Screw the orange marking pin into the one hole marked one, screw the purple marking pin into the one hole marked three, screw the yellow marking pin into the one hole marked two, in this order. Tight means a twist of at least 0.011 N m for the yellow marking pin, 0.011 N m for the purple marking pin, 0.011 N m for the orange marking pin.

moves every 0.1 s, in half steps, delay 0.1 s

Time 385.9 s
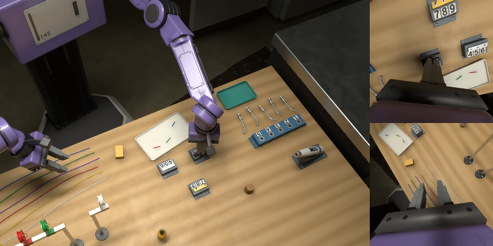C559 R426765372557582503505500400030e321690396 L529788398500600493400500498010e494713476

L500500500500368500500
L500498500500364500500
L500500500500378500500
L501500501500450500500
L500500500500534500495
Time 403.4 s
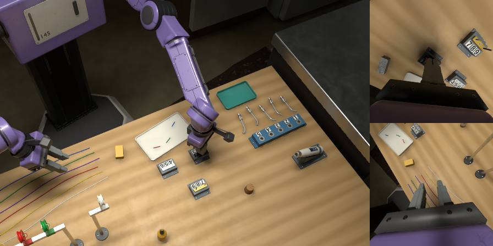C559 R426765372557582503505500400030e321690396 L529788398506600496446500416001e491712474

L499500501501574501500
L499500501501602501500e506498508
L500500503501616501500
L500500503500622500500
L501500501500618500510
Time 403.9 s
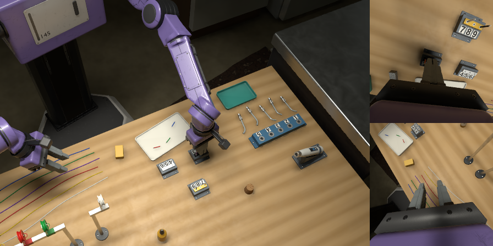C559 R426765372557582503505500400030e321690396 L529788398503600494414500449002e492711475

L501500501500586500505
L501500501500544500500
L500500500500484500500
L500500500500434500500
L501500501500400500500
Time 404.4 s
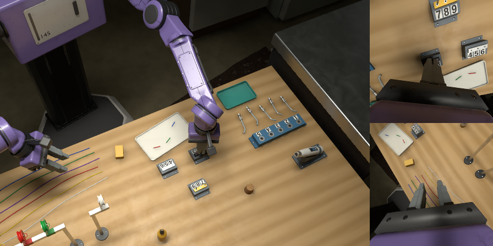C559 R426765372557582503505500400030e321690396 L529788398500600493400500496003e493713475

L501500501500384500500
L501500501500378500500
L501500499500382500500e481500488
L503500500500414497500
L501500499500450497500
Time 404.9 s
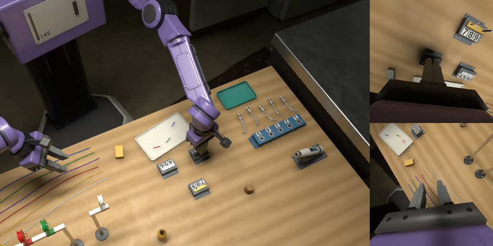C559 R426765372557582503505500400030e321690396 L529788398504600495429499430003e492712475

L501500501
hold
hold
L499500501500500500495
hold
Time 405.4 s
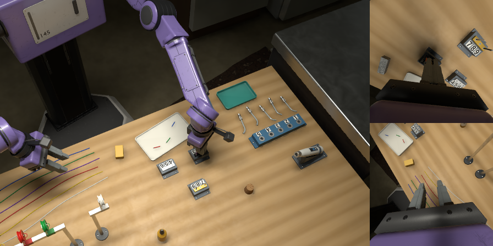C559 R426765372557582503505500400030e321689396 L529788398506600496446500416003e491711474

L500500503500506500500
L500500503501534501500
L500500503501564501500
L500500503501590501500
L500500503500602500500
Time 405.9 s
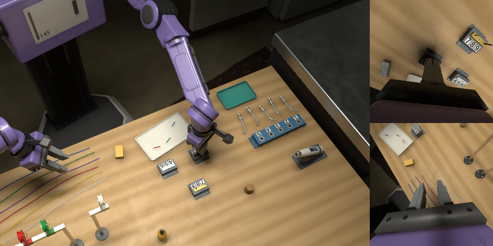C559 R426765372557582503505500400030e321689396 L529788398505600495435500424002e491711474

L500500503500608500500
L501500501500604500500
L501500501500578500500
hold
hold
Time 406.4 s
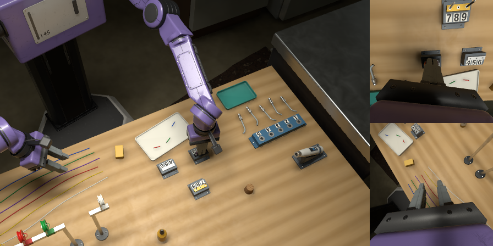C559 R426765372557582503505500400030e321689396 L529788398501600493401499485002e493712475

hold
hold
hold
L501500501501500499510
L501500501501500499506
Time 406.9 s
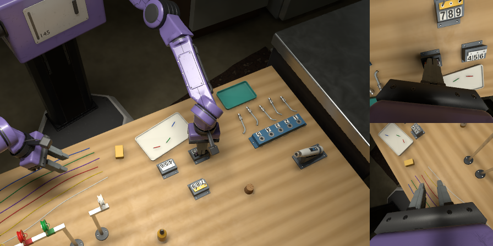C559 R426765372557582503505500400030e321689396 L529788398500600493401500489003e493712476

L500496500
L499476501
L500452503497504497500
L495438512491512492500
L488436522482524487514
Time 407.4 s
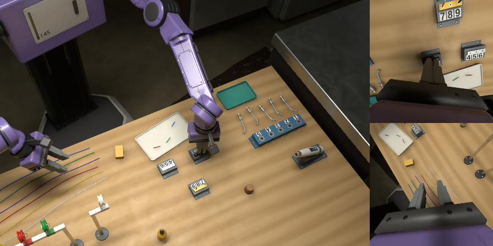C559 R426765372557582503505500400030e321689396 L529785398501600493401500490005e494710476

L480448531478532483500
L477458534476536478507
L476468535476536476500
L476474535476536476504
L475478534478536474500
